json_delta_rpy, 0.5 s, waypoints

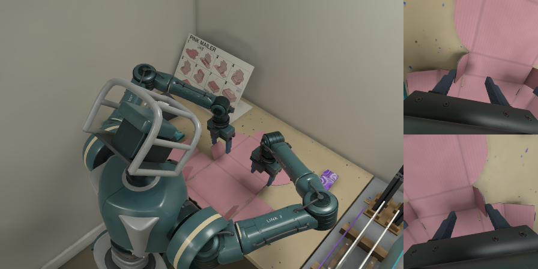R 467 -100 89, 2 7 -100, 0 -100 -7, 69. L 466 115 89, 2 -7 -100, 2 -100 7, 69. Base. Camera -222 -492 1089, 48 51 -71, 73 -68 1

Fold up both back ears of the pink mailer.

{"right": {"position": {"x": -0.2, "y": 45.6, "z": -24.4}, "rotation": {"roll": 14.3, "pitch": 0.5, "yaw": 0.1}, "grip": 0.27}, "left": {"position": {"x": 0.7, "y": -44.7, "z": -24.1}, "rotation": {"roll": -14.2, "pitch": 0.3, "yaw": -0.6}, "grip": 0.27}, "base": {"forward": -0.5, "left": -0.1, "turn_left": 0.0}}
